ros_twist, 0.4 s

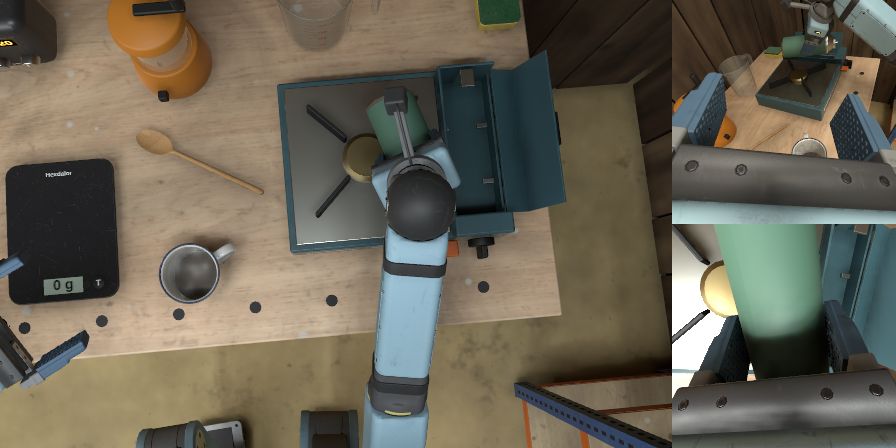R 609 -312 186, 50 -11 -86, 28 -92 27, 65. L 452 101 358, 46 -88 -7, -83 -41 -37, 94. Camera 430 -190 1030, 12 -2 -99, -9 -100 1

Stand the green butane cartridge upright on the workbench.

right_twist: {linear: {x: -0.053, y: 0.019, z: 0.030}, angular: {x: -0.55, y: 0.00, z: 0.51}}
right_gripper: {position: 0.055}
left_twist: {linear: {x: 0.000, y: 0.000, z: 0.000}, angular: {x: 0.00, y: 0.00, z: 0.00}}
left_gripper: {position: 0.094}
